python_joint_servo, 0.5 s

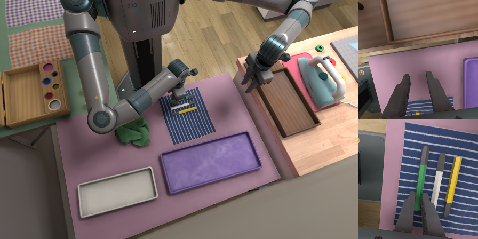R joints 71 10 -91 123 -108 97 24, 382 41 25, 0 0 -100, 100 -3 0, 14. L joints 83 63 -75 123 -87 99 -31, 489 336 173, 0 0 -100, 100 -2 0, 34. Torso joints 679. Base. Camera 830 -167 1019, -32 18 -93, 35 94 6
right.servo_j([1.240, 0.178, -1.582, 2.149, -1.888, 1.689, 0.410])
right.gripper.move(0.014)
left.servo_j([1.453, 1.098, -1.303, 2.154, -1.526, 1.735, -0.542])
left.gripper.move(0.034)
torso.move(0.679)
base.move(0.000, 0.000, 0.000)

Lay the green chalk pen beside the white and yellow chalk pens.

right.servo_j([1.231, 0.182, -1.592, 2.146, -1.903, 1.682, 0.404])
right.gripper.move(0.007)
